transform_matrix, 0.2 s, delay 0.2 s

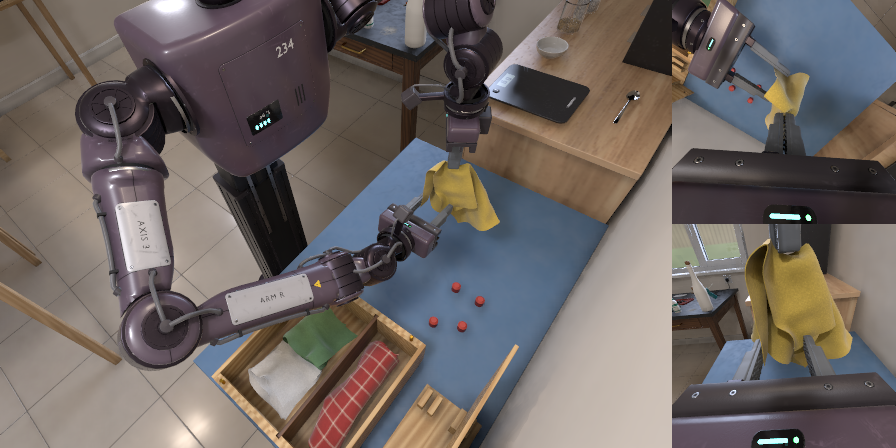R 365 166 233, -10 98 -17, 99 10 0, 48. L 371 198 339, 0 0 -100, -61 79 0, 2. Base. Camera 651 -292 901, -48 34 -80, 69 72 -10
right matrix: -0.021 0.995 -0.098 0.365 0.169 0.100 0.980 0.166 0.985 0.004 -0.170 0.233; gripper: 0.048
left matrix: -0.790 -0.613 0.000 0.371 -0.613 0.790 -0.004 0.198 0.002 -0.004 -1.000 0.339; gripper: 0.002
base: 0.000 0.000 0.000

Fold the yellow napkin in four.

right matrix: -0.017 0.995 -0.099 0.364 0.171 0.101 0.980 0.166 0.985 0.000 -0.172 0.233; gripper: 0.021
left matrix: -0.791 -0.612 0.000 0.371 -0.612 0.791 -0.004 0.198 0.002 -0.003 -1.000 0.339; gripper: 0.000
